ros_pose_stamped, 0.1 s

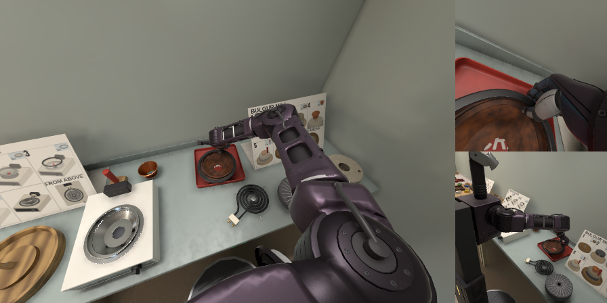R 590 -256 45, -4 3 -100, 76 -64 -5, 8, tips 12 29 105, 20 50 105, 5 50 105, -8 34 55, -18 33 50. Base. Head -29 49. Camera 120 -40 636, 58 -31 -75, -48 -88 0
pose: {position: {x: 0.5904, y: -0.2563, z: 0.0450}, orientation: {x: -0.906, y: -0.422, z: 0.009, w: 0.023}}
gripper: {position: 0.0081}
thumb: {thumb_x: 0.0123, thumb_y: 0.0293, thumb_z: 0.1046}
index: {index_x: 0.0203, index_y: 0.0501, index_z: 0.1054}
middle: {middle_x: 0.0055, middle_y: 0.0500, middle_z: 0.1055}
ring: {ring_x: -0.0084, ring_y: 0.0336, ring_z: 0.0550}
little: {little_x: -0.0183, little_y: 0.0327, little_z: 0.0496}
base: {forward: 0.0000, left: 0.0000, turn_left: 0.000}
head: {pan: -0.500, tilt: 0.851}

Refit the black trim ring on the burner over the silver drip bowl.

pose: {position: {x: 0.5908, y: -0.2561, z: 0.0456}, orientation: {x: -0.906, y: -0.422, z: 0.009, w: 0.023}}
gripper: {position: 0.0062}
thumb: {thumb_x: 0.0122, thumb_y: 0.0322, thumb_z: 0.1046}
index: {index_x: 0.0203, index_y: 0.0472, index_z: 0.1053}
middle: {middle_x: 0.0055, middle_y: 0.0472, middle_z: 0.1052}
ring: {ring_x: -0.0085, ring_y: 0.0337, ring_z: 0.0555}
little: {little_x: -0.0181, little_y: 0.0328, little_z: 0.0497}
head: {pan: -0.499, tilt: 0.851}
